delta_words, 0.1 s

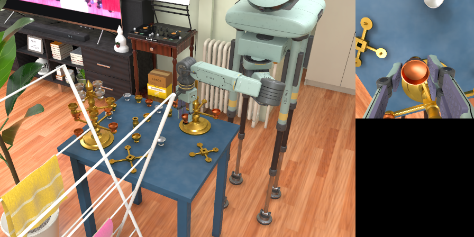R 38 920 1392, 0 100 0, -67 0 74, 39. Base. Camera 1044, 0 56 83, 100 0 0

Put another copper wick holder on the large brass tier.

R down 2 tipaway 0 close 9 B500500500
